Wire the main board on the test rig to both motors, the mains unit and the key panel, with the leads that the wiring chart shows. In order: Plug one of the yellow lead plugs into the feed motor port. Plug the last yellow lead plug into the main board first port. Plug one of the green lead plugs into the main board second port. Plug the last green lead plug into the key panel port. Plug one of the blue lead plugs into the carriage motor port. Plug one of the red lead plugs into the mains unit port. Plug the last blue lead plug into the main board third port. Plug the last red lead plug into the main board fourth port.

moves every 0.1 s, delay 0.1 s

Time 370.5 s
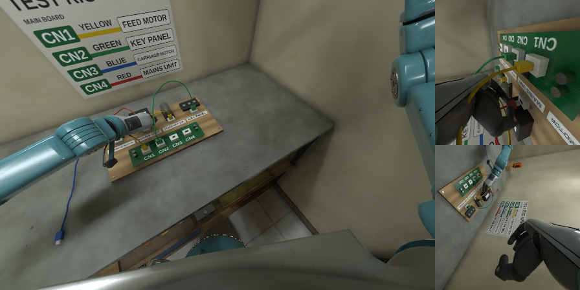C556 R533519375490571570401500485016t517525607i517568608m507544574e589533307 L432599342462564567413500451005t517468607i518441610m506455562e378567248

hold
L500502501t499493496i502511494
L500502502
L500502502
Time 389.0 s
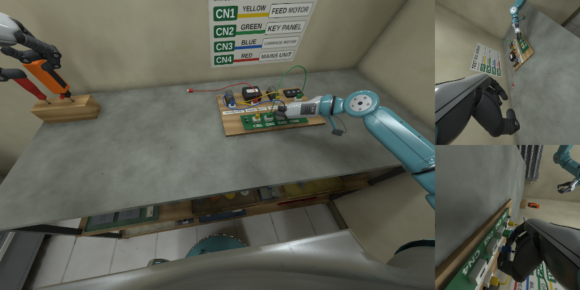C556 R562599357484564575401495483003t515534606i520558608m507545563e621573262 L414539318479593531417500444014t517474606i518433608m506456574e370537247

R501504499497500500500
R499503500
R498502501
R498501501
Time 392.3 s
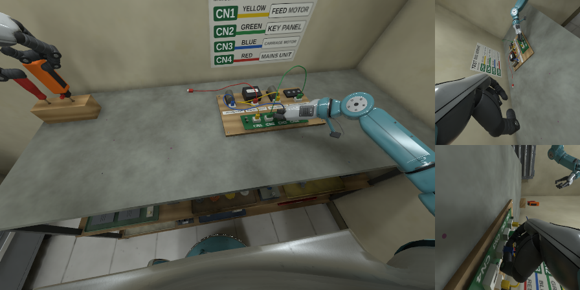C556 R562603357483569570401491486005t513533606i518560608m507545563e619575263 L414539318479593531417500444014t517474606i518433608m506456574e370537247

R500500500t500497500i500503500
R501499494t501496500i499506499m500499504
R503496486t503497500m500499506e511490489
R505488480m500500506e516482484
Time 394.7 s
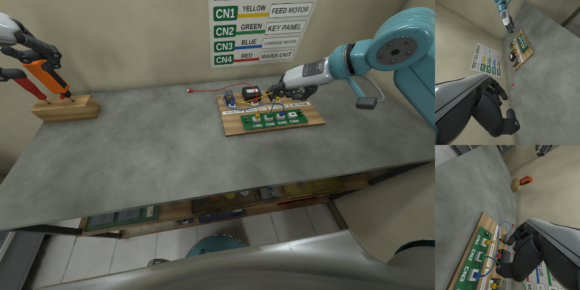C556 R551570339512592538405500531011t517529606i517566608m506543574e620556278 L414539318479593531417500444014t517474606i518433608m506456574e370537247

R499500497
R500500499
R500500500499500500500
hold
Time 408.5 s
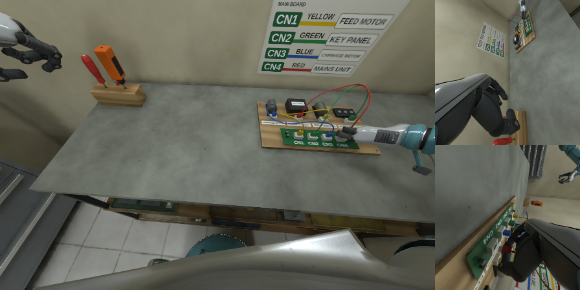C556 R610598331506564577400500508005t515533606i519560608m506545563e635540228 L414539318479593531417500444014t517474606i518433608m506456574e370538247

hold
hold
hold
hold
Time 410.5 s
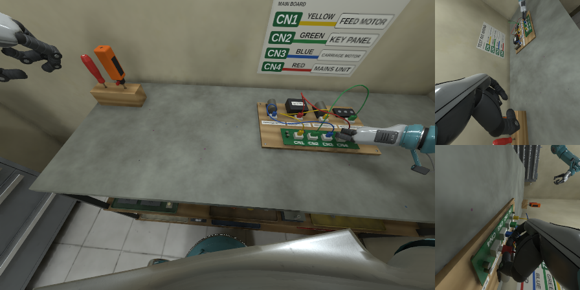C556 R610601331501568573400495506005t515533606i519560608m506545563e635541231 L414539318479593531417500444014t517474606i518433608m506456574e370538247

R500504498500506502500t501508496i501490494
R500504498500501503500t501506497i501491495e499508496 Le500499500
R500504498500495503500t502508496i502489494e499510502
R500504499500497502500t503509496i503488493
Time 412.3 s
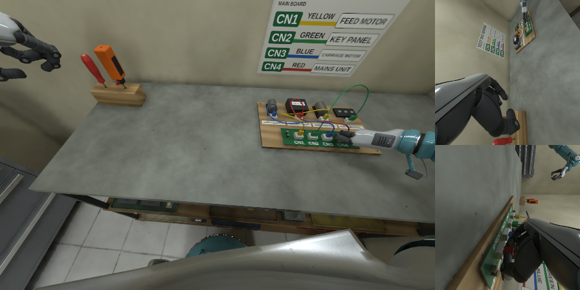C556 R610603330501568573401490510004t512533606i519560608m506545563e635544230 L414539318479593531417500444014t517474606i518433608m506456574e370537247

hold
R500504501499498498500t503507497i501491496
R501501501499497496500t500500501i500499500
R501500501t500499500i500501500
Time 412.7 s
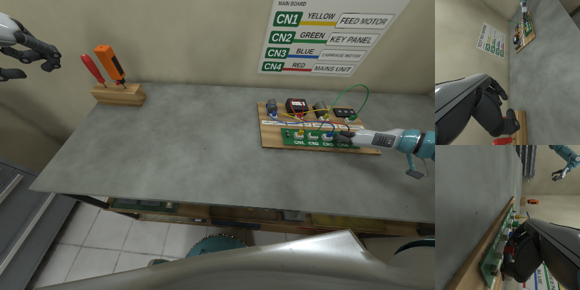C556 R610603330501569573401492508004t512533606i518561608m506545563e635543230 L414539318479593531417500444014t517474606i518433608m506456574e370537247

Rt499498500i500502500
Rt500497501i500502500
R500499501t500496501i500503500
R500496501501500499500t502496500i499506499m500499504
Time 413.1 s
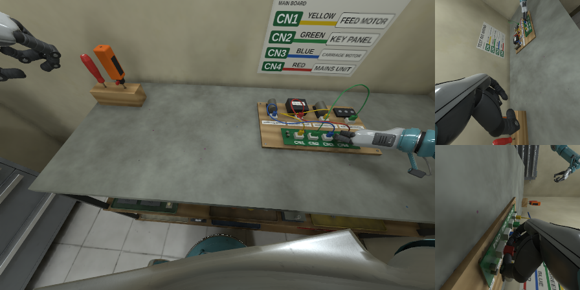C556 R611603330501569573401493508009t512530607i518563608m506545563e635543230 L414539318479593531417500444014t517474606i518433608m506456574e370537247

R499493501500500498500t504497499i499504499m500498507
R499492501500500497500m500499509
R499492502500500496500t503499500
R499492502500500496500m500501504
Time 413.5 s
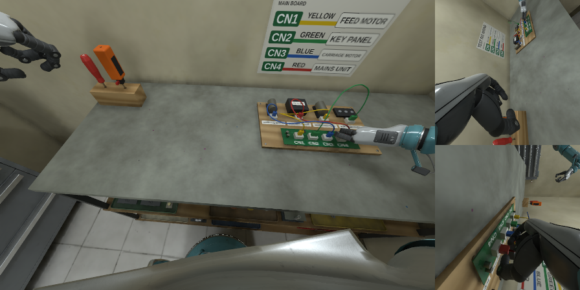C556 R610600331504568573400497508013t516527606i517567607m506543572e635541229 L414539318479593531417500444014t517474606i518433608m506456574e370537247

R500493501500500497500
R500496501t501500500m500500502
Rm500500501
R500500500
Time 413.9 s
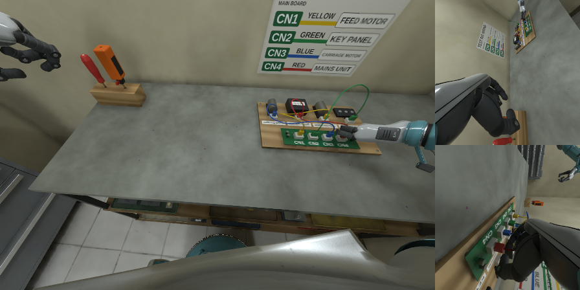C556 R610598331506568573400500508014t517527606i517567607m506543574e635540229 L414539318479593531417500444014t517474606i518433608m506456574e370537247

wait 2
Rt501505500i501496500
hold
Ri500495500
Rt500502500i500496500
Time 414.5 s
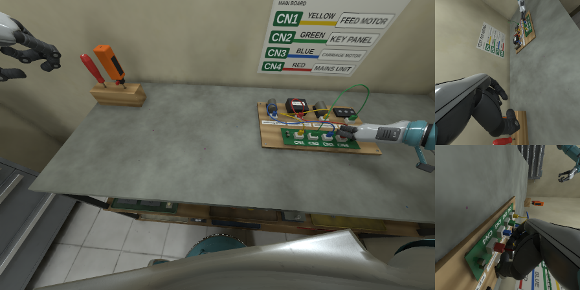C556 R610598331506568573400500508007t518531606i518563607m506543574e635540229 L414539318479593531417500444014t517474606i518433608m506456574e370537247

Ri500496500
Rt500502500i501495500
Rt500503500i501495500
Rt500503500i501495500
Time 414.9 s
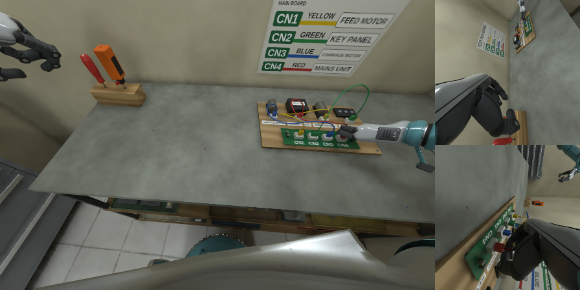C556 R610598331506568573400500508002t518533606i519558608m506543574e635540229 L414539318479593531417500444014t517474606i518433608m506456574e370537247

Rt500501500i500495500
Rt500498500i500495500
Ri500495500
Ri501495499
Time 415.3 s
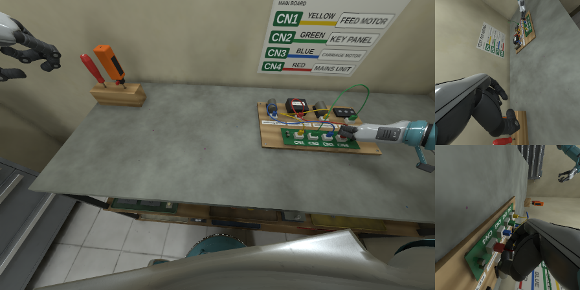C556 R610598331506568573400500508001t518532607i519552608m506543574e635540229 L414539318479593531417500444014t517474606i518433608m506456574e370537247

Ri501495499
Rt500504498i500497498
Rt501510496i501493495m500500498
Rt502515493i503488491m500500497
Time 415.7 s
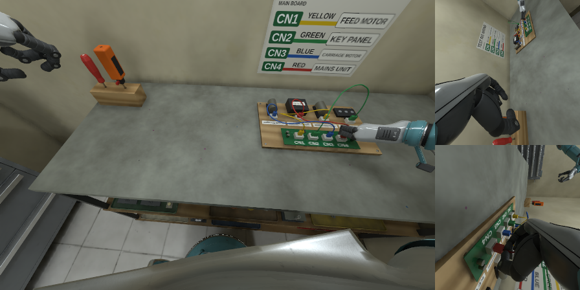C556 R610598331506568573400500508000t518535605i520550607m506543573e635540229 L414539318479593531417500444014t517474606i518433608m506456574e370537247

Rt501515493i502487491m500500497
R502503499m500500497
R501504500t502514492i503486490m500500497
R501505500m500500497
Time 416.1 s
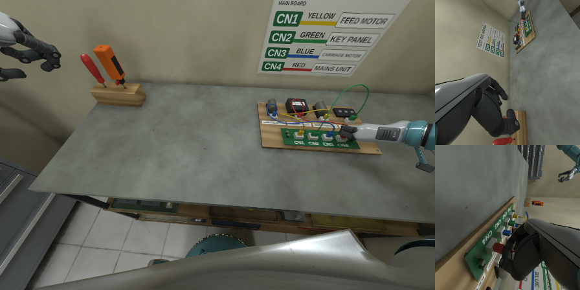C556 R610598331506568573400500508000t517537606i520550607m506544569e635540229 L414539318479593531417500444014t517474606i518433608m506456574e370537247

R501506500499500500500m500500497
R501507499m500500497
Rm500500497
R501507499m500500497
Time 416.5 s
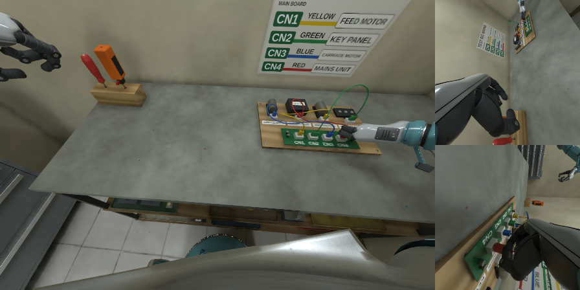C556 R610598331506568573400500508000t518537606i520550607m506544566e635540230 L414539318479593531417500444014t517474606i518433608m506456574e370537247

Rm500501498
Rm500501498
Rm500501499
R501506499i503487491
R501503499t501507496i501495495m500500502
R501499500t500495500i499511500m500500504
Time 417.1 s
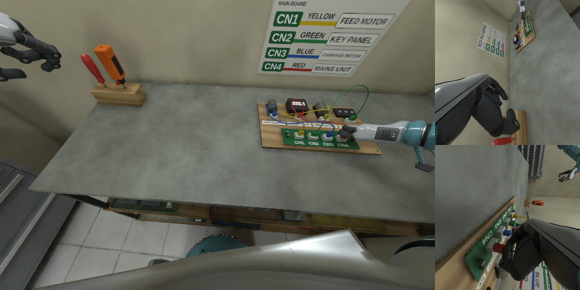C556 R610598331506568573400500508000t518537606i520550607m506545563e635540230 L414539318479593531417500444014t517474606i518433608m506456574e370537247

R501499499t499486502i498519501m500500508
Rt498483501i496520501m500500506
Rt499490500i496514501m500500506
R499498500t500495500i498506500m500499504
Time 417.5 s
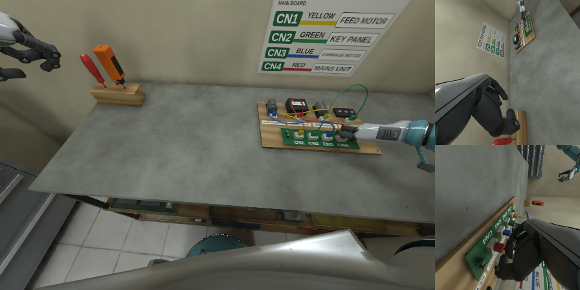C556 R610598331506568573400500508020t517523606i517571607m506545571e635540229 L414539318479593531417500444014t517474606i518433608m506456574e370537247

R500493495
R499487488t500499500
R498478481
R498471477
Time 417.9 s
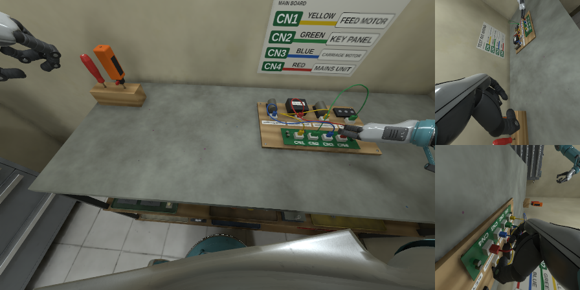C556 R610592326506568573400500508022t517521606i517573608m506544574e634539224 L414539318479593531417500444014t517474606i518433608m506456574e370537247

R498465474
R498462472
R498460471
R498461472
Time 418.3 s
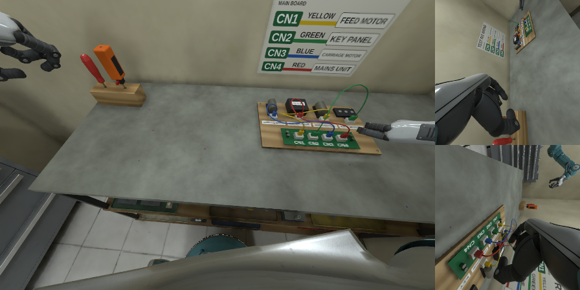C556 R609579316506568573400500508022t517521606i517573608m506544574e631536213 L414539318479593531417500444014t517474606i518433608m506456574e370537247

R498464474
R498469478
R499481487
hold
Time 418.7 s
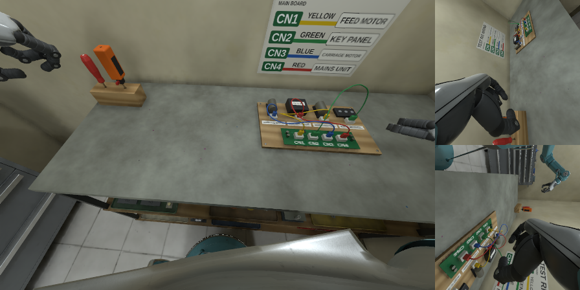C556 R608564306506568573400500508022t517521606i517573608m506544574e626534201 L414539318479593531417500444014t517474606i518433608m506456574e370537247

hold
hold
hold
hold
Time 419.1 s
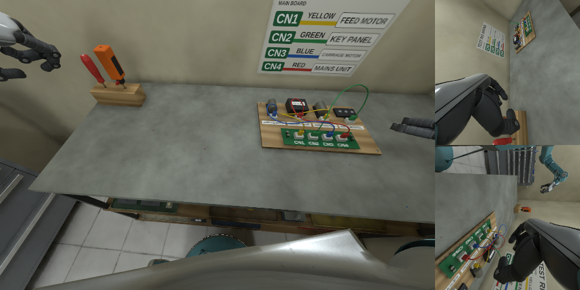C556 R608564306506568573400500508022t517521606i517573608m506544574e626534201 L414539318479593531417500444014t517474606i518433608m506456574e370537247

hold
hold
hold
hold
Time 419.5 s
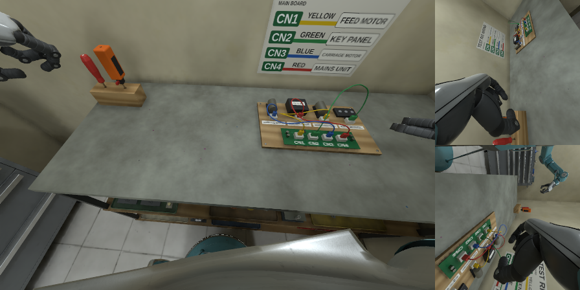C556 R608564306506568573400500508022t517521606i517573608m506544574e626534201 L414539318479593531417500444014t517474606i518433608m506456574e370537247

hold
